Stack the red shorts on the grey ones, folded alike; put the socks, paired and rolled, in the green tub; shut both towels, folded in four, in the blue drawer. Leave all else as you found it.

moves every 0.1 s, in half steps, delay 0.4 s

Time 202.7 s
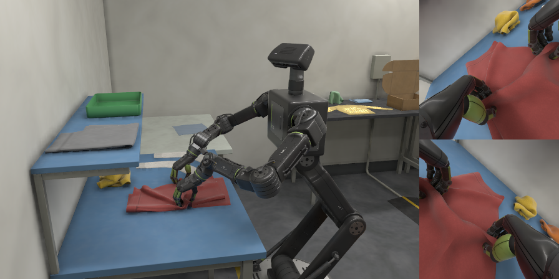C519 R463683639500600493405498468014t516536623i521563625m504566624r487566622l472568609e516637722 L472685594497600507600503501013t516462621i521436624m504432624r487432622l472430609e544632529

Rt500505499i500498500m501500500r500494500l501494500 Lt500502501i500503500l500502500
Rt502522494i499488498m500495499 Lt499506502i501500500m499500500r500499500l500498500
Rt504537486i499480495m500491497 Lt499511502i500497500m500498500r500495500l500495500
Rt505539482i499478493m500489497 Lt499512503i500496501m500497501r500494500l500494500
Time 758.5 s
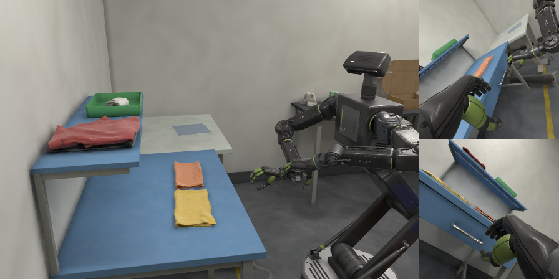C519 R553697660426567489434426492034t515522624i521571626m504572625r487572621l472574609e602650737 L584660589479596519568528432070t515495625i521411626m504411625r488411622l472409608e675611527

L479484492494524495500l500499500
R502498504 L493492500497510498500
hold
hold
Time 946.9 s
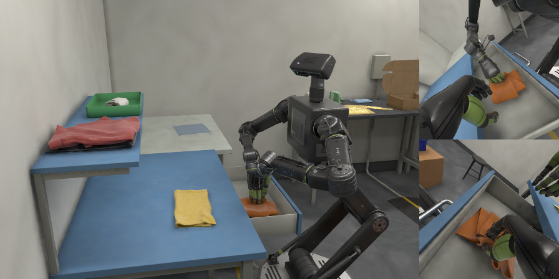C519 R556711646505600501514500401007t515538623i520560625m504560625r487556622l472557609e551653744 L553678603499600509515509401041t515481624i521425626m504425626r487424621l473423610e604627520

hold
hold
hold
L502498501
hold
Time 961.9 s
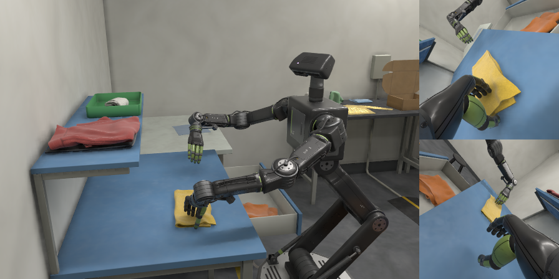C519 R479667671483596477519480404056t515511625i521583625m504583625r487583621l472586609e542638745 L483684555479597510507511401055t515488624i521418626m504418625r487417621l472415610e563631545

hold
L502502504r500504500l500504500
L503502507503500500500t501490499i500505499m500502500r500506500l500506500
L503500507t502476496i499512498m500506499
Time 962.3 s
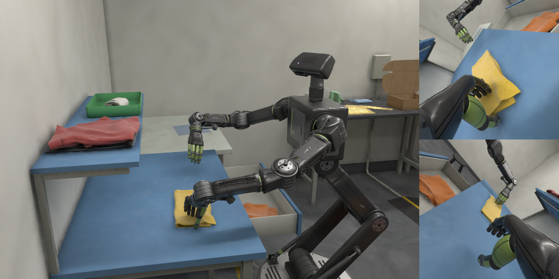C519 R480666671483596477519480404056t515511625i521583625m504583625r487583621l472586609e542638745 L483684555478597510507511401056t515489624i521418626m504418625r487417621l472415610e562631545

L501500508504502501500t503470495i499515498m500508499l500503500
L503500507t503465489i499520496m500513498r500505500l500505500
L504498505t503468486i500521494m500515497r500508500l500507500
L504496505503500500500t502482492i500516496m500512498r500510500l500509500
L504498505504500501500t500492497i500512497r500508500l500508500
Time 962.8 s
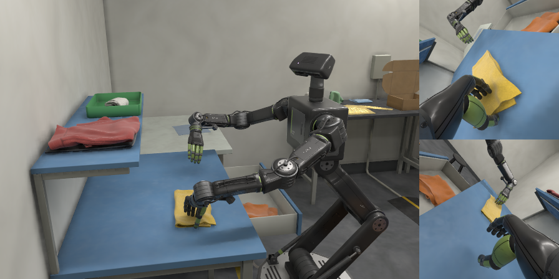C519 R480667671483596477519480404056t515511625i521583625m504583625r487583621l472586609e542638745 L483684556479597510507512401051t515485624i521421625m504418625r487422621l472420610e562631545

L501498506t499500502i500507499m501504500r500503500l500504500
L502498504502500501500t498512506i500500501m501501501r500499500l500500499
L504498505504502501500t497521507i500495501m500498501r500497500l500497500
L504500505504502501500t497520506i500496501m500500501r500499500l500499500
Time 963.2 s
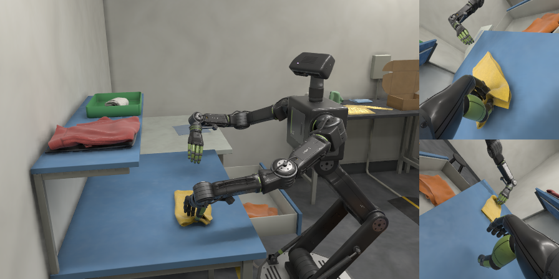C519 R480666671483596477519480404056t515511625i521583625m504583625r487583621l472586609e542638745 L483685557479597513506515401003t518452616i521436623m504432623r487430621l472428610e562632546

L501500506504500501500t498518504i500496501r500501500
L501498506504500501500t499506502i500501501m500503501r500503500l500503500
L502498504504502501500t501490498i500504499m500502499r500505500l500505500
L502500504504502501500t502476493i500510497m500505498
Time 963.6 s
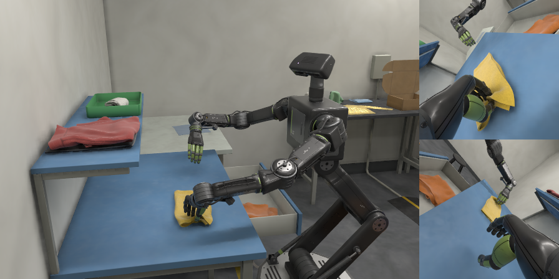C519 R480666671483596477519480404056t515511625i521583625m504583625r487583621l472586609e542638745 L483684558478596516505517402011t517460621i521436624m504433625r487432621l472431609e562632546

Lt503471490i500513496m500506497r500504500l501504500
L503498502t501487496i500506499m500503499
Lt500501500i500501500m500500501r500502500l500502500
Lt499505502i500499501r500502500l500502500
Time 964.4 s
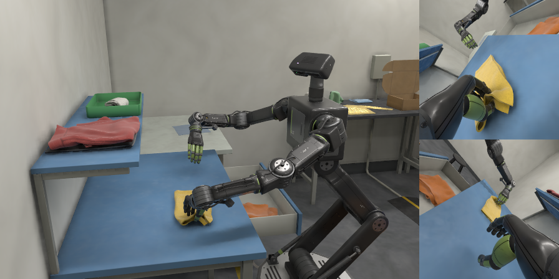C519 R479667671483596477519480404056t515511625i521583625m504583625r487583621l472586609e542638745 L483685560478595520504522402007t516459622i521438624m504436624r487438621l473436609e560632548

L503496502r500501500
L503494502t500503501m500501500r500499500l500499500
L502494504t500499500i500501500r500501500l500501500
L504494505t501492498i500504499m500503499
L504492505t501485495i500508498m500504499l500502500
L502494504496498499500t501485495m500505499r500501500
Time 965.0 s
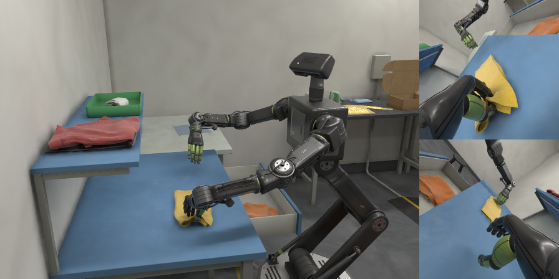C519 R479667671483596477519480404056t515511625i521583625m504583625r487583621l472586609e542638745 L483684560478595520504522402012t515464624i521438625m504436625r487441621l473439609e560632548

L502494504493498500500i499507498m500504499r500501500l500502500
L504494505491498499500i499507498
L503494502491498499500t501488495i499508497m500504498r500502500
L503494502491498499500l500501500
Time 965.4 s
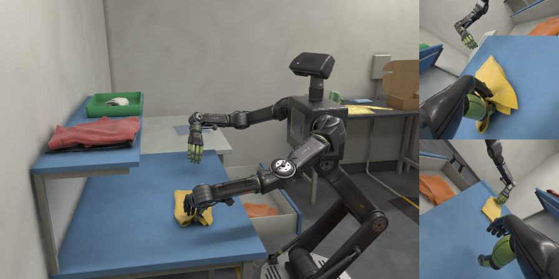C519 R479667671483596477519480404056t515511625i521583625m504583625r487583621l472586609e542638745 L483684560478595520504522402007t516461623i521439625m504438625r487442621l472440609e561632547

L502494504494500501500t501487495
Li500508498
hold
L503496500
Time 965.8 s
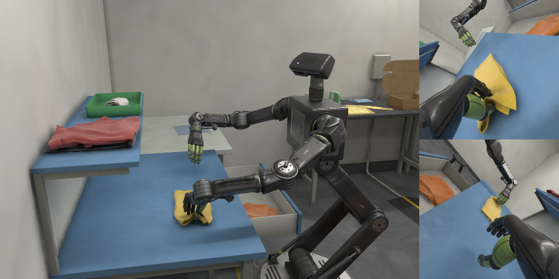C519 R480666671483596477519480404056t515511625i521583625m504583625r487583621l472586609e542638745 L483683560479597514506515401006t516460623i521440625m504439625r487443621l472441609e563632545

hold
hold
L503496502
L500484507e496488499
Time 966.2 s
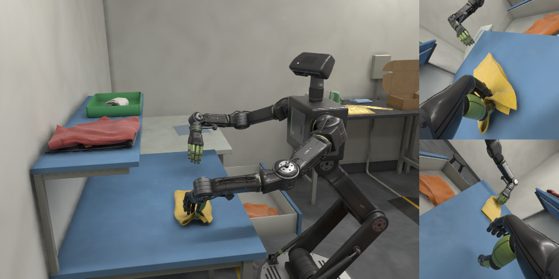C519 R479667671483596477519480404056t515511625i521583625m504583625r487583621l472586609e542638745 L483683561478597511506513401005t516460623i521440625m504439624r487444621l472442609e563632544

L499474512503500500500
L499468514504500501500
L500470517504500501500
L500470517m501504499
L500472520498500499500
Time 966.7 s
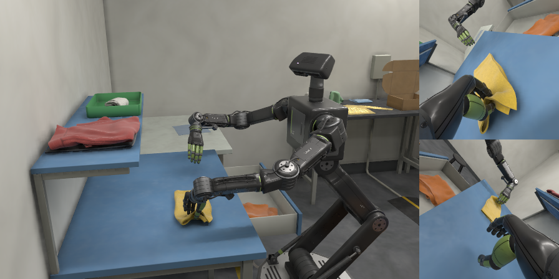C519 R479667671483596477519480404056t515511625i521583625m504583625r487583621l472586609e542638745 L483682561478597512506513401005t516460623i521440625m504439624r487444621l472442609e563631544

L499474522497500500500
L500474524497500500500
L500474524497500500500
L501476523497500500500
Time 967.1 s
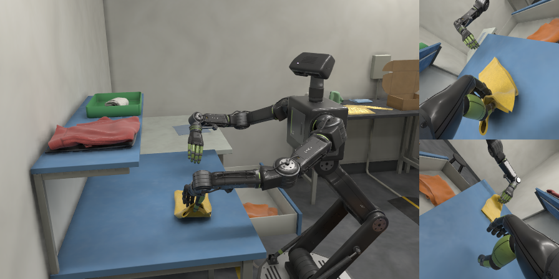C519 R479667671483596477519480404056t515511625i521583625m504583625r487583621l472586609e542638745 L482675564478597514506516401005t516460623i521440625m504439625r487444621l472442609e564630543

L502486514
hold
hold
hold
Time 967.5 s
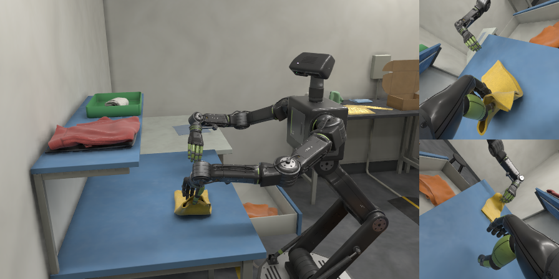C519 R479667671483596477519480404056t515511625i521583625m504583625r487583621l472586609e542638745 L481670569478597512506514401005t516460623i521440625m504440625r487444621l472442609e564628543

hold
hold
hold
L502484514491498499500
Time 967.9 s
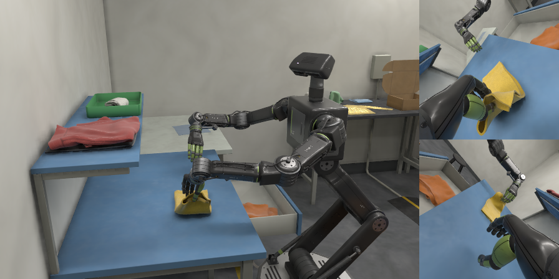C519 R479667671483596477519480404056t515511625i521583625m504583625r487583621l472586609e542638745 L481669571478597511506513401005t516460623i521440625m504440625r487444621l472442609e564628542

L500472527484496498500
L500470534481496499500
L499476536481496499500
L499480536480496498500
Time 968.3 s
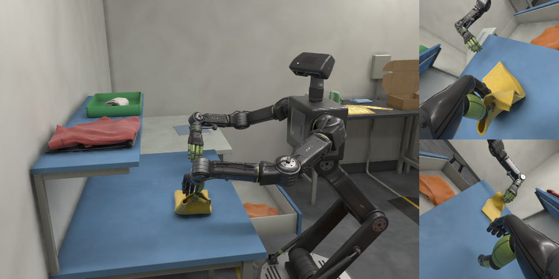C519 R479667671483596477519480404056t515511625i521583625m504583625r487583621l472586609e542638745 L481669571478597511506513401005t516460623i521440625m504440625r487444621l472442609e564628542

L499484536480496498500e483474513
L498488540477494498500
L498490540474494498500l500501500
L498492540474496498500
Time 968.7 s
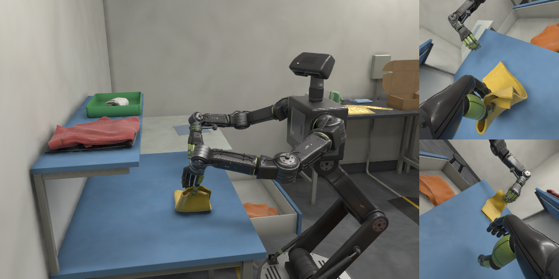C519 R480666671483596477519480404056t515511625i521583625m504583625r487583621l472586609e542638745 L481664577479598498509500400005t516460623i521440625m504440625r487444621l472442609e562624543

L498496540475496497500
L498502543475494497500
L498506540475494497500
L498510540475494497500
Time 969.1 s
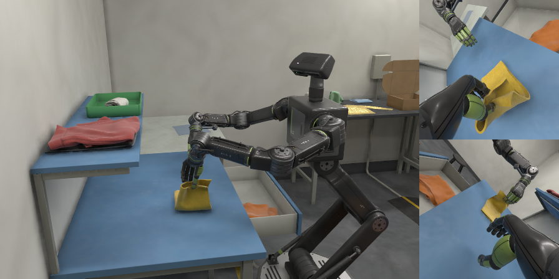C519 R479667671483596477519480404056t515511625i521583625m504583625r487583621l472586609e542638745 L480661584482596480513482403005t516460623i521441625m504440625r487444621l472442609e558619546

L499512539475496497500
L500514537476496495500
L499516536476494495500
L498518533475496497500r500501500
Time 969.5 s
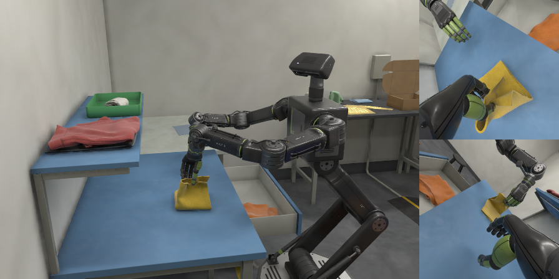C519 R479667671483596477519480404056t515511625i521583625m504583625r487583621l472586609e542638745 L479662593485591461516463408005t516460623i521441625m504440625r487444621l472443609e552615554

L499522532477496498500
L499526529478496496500
L498526526479496495500
L500516517487498498500
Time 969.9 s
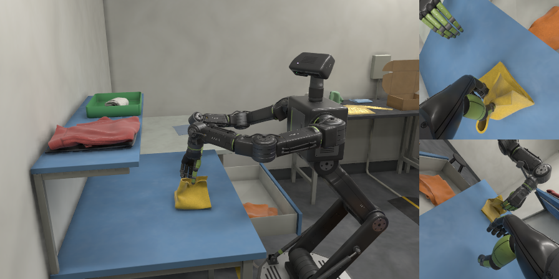C519 R479667671483596477519480404056t515511625i521583625m504583625r487583621l472586609e542638745 L478665600490582444518446417005t516460623i521441625m504440625r487444621l472443609e546614565

hold
hold
hold
hold
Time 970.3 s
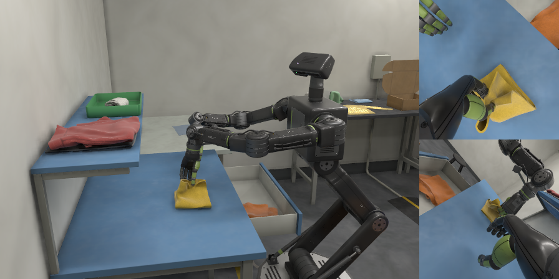C519 R479667671483596477519480404056t515511625i521583625m504583625r487583621l472586609e542638745 L478670607494572431518432429005t516460623i521441625m504440625r487445621l472443609e542615579

hold
L502498497
hold
hold
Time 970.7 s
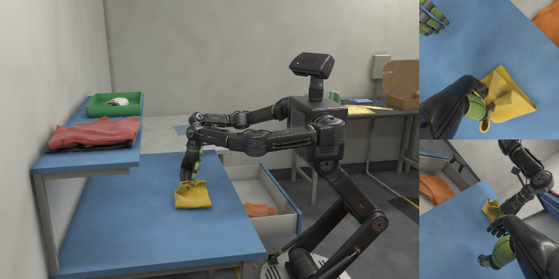C519 R479667671483596477519480404056t515511625i521583625m504583625r487583621l472586609e542638745 L478671607494570429519431430005t516460623i521441625m504440625r487445621l472443609e542615580

hold
hold
hold
L501504508496500499500
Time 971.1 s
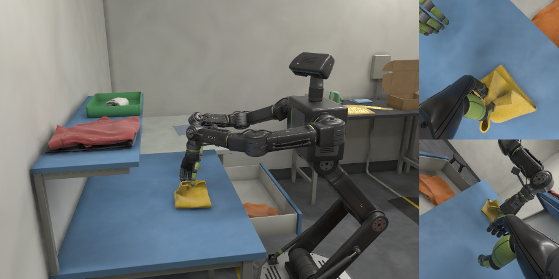C519 R479667671483596476519480404056t515511625i521583625m504583625r487583621l472586609e542638745 L478671607494570429519431430005t516460623i521441625m504440625r487445621l472443609e542615580

L502510518491498499500
L501514523490498500500
L500514520491498499500
L501516516493498500500
L502516514494500501500
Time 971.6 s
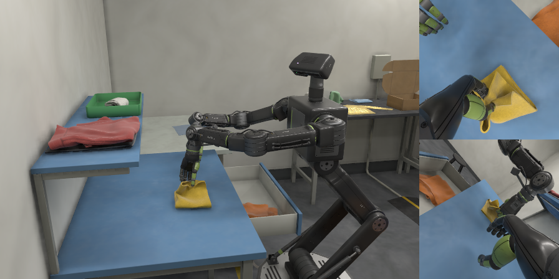C519 R479667671483596476519480404056t515511625i521583625m504583625r487583621l472586609e542638745 L477671608494570429519430431005t516460623i521441625m504440625r487445621l472443609e542615581

L502518514496500499500
L501516513497500500500
L503510507
hold
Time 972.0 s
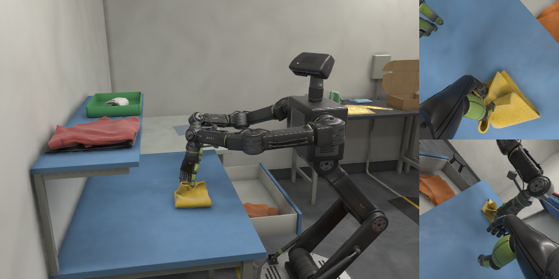C519 R479667671483596476519480404056t515511625i521583625m504583625r487583621l472586609e542638745 L477676613496564424519425436004t516460623i521441625m504440625r487445621l472443609e541617590

L504498498500500500500
hold
hold
L502496497
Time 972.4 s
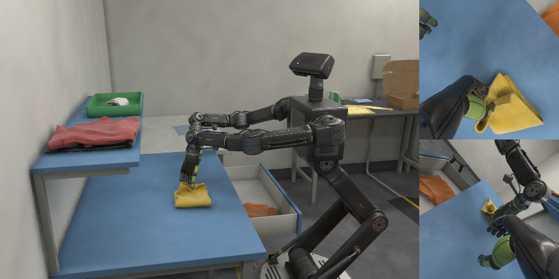C519 R479667671483596476519480404056t515511625i521583625m504583625r487583621l472586609e542638745 L477679615496563422519424438004t516460623i521441625m504440625r487445621l472443609e541619595

L504494495t501492497i500505498m500501499r500497500l500497500
L505492494t500503500i500499500m500498500r500493500l500493500
L505492494t499510501i500495500m500495500r500490500l500491500
L504492495t499515501i500491500m499492500r500490500l500492500
L504492495i500493500m499495501r500494500l500494500
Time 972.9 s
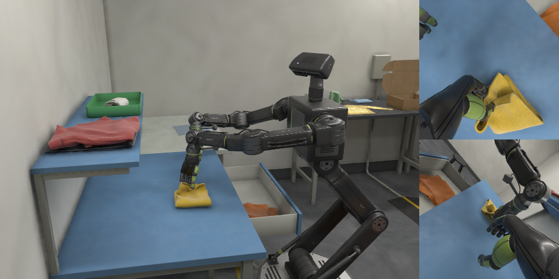C519 R479667671483596476519480404056t515511625i521583625m504583625r487583621l472586609e542638745 L477678615496563422519424438004t516460623i521441625m504440625r487445621l472443609e541619595

L505492496t500510501i500492501m500493501r500493500l500492500
L505492496t500505500r500494500l500493500
L504492495t500505500i500494500m500494500r500493500l500493500
L504494495m500496500
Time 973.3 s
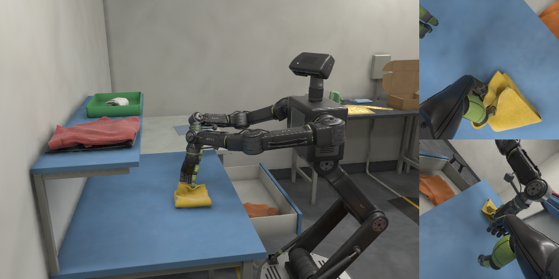C519 R479667671483596476519480404056t515511625i521583625m504583625r487583621l472586609e542638745 L477677614496563422519424438022t515471624i521434625m504434625r487434621l472433609e541618593

L504494495
Le500494503
hold
Ll500499500
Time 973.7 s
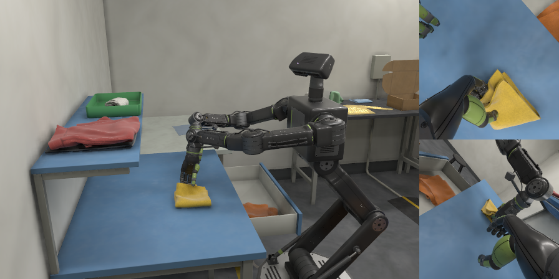C519 R479667671483596476519480404056t515511625i521583625m504583625r487583621l472586609e542638745 L477676613496563422519424438036t515479624i521427626m504428625r487427621l472425610e541618592

hold
hold
hold
L502498514512502501500
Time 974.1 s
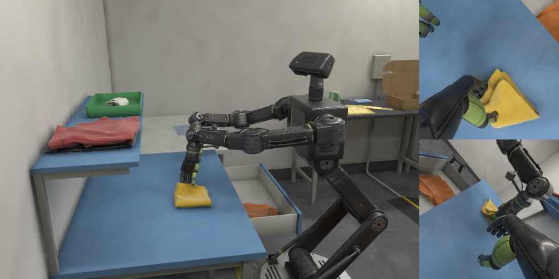C519 R479666671483596476519480404056t515511625i521583625m504583625r487583621l472586609e542637745 L477676613496563422519424438039t515480624i521426625m504426625r487425621l472424610e541616592

L499498529523504502500
L499498532528504503500
L499498529528504503500
L500498524526504504500
L502496521526506504500
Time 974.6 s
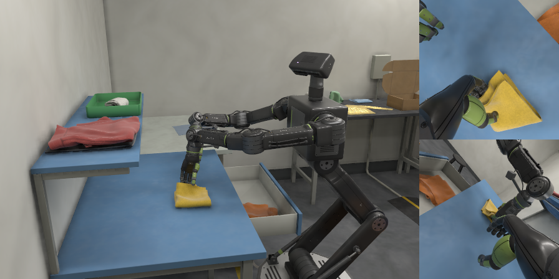C519 R479667671483596476519480404056t515511625i521583625m504583625r487583621l472586609e542637745 L477676616495567426519428433039t515480624i521426625m504426626r487425621l472423610e541617591

L502492514528506503500
L503486507528504503500
L503476500528504503500e506498460
L505466496528504503500e508498459
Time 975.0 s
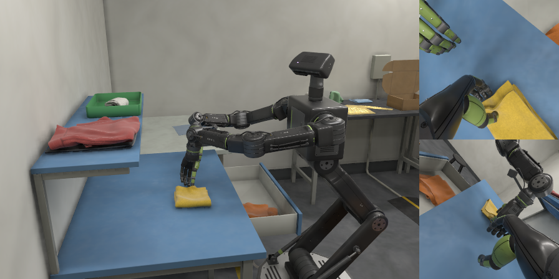C519 R479667671483596476519480404056t515511625i521583625m504583625r487583621l472586609e542637745 L476677623491581441518443419039t515480624i521426625m504426626r487425621l472423610e542619587

L506464492525504503500e512504459
L511466485523504502500t500501500m500499500r500499500e512504459
L517468473522504501500
L524468460519504501500l500499500
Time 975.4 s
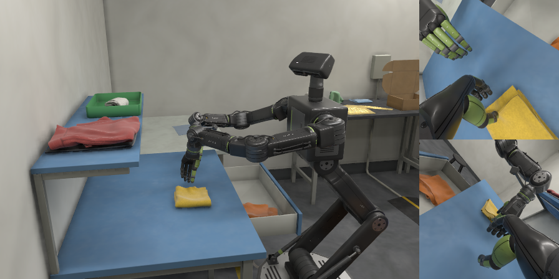C519 R479667671484596476519480404056t515511625i521583625m504583625r487583621l472586609e542637745 L476673625488591460515462409039t515480624i521426625m504426626r487425621l472423610e543620579

L527472453519504501500
L526476450519502501500i500499500m500499500
L525482452516502502500
L521488454512502501500t501501500r500499500
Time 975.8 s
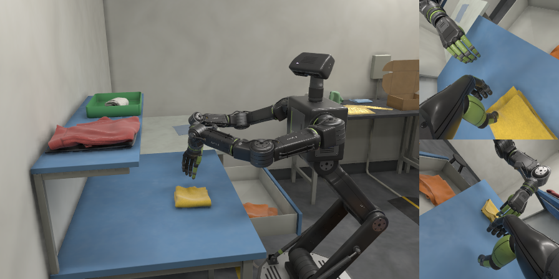C519 R479667671483596476519480404056t515511625i521583625m504583625r487583621l472586609e542638745 L479666622485596476513478403040t514481624i521426625m504425626r487425621l472423610e546621568

L519492457510502500500
L519494457508500499500i500499500l500499500
L519494457508500499500t500501500
L520494455508500499500m500499500r500499500
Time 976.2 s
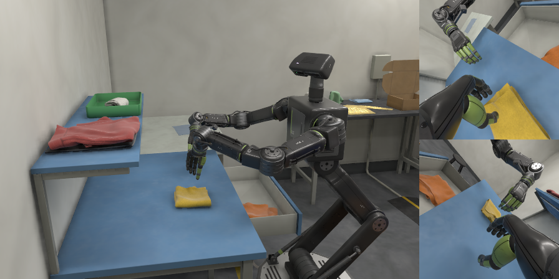C519 R479666671483596476519480404056t515511625i521583625m504583625r487583621l472586609e542638745 L484662612483598489511491401041t514481624i521425625m504425626r487425621l472422610e553623555

L520494455507502500500
L520496455508502499500t500501500l500499500e524500473
L518496454507500497500
L517494453507500500500t500501500i500499500
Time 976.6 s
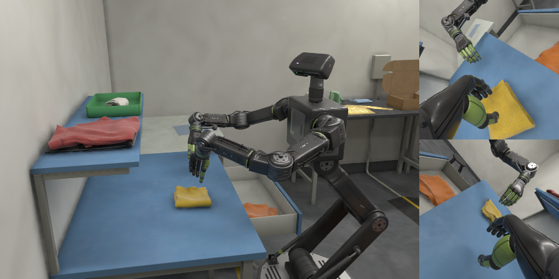C519 R479667671483596476519480404056t515511625i521583625m504583625r487583621l472586609e542638745 L487661602484599496511498401043t515482624i521424625m504424626r487424621l472422610e559625547

L517496453507500500500
L518496451508500499500t500501500m500499500r500499500l500499500
L516496450508502499500
L516498450507502500500t500501500i500499500
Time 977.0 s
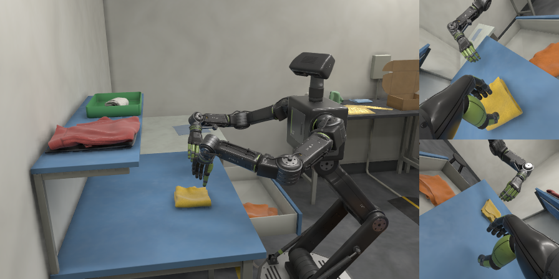C519 R479666671483596476519480404056t515511625i521583625m504583625r487583621l472586609e542638745 L491660593484599502510503401044t515483624i521424625m504423626r487423621l472421610e565626541

L516498450507500500500
L515498452506500499500
L509498470504500498500
hold
